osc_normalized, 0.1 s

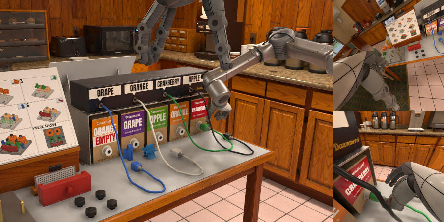R 631 -491 105, 49 -28 -83, -49 -87 0, 44, tips 14 21 134, 26 81 135, 7 81 136, -11 44 71. L 430 491 508, 0 0 -100, -100 0 0, 104, tips 9 10 133, 25 -112 135, 7 -113 135, -11 -113 131. Base. Camera 260 997 580, 36 -89 -28, -93 -38 2

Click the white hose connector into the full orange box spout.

[-0.077, 0.100, 0.075, 0.000, -0.007, 0.006, 0.15, 0.000, 0.000, 0.000, 0.000, 0.000, 0.000, 0.000, 0.000, 0.000, 0.000, 0.000, 0.000, 0.000, 0.000, 0.000, 0.000, 0.000, 0.000, -1.00, 0.000, 0.000, 0.000, 0.000, 0.000, 0.000, 0.000, 0.000, 0.000, 0.000, 0.000, 0.000, 0.000, 0.000, 0.000]
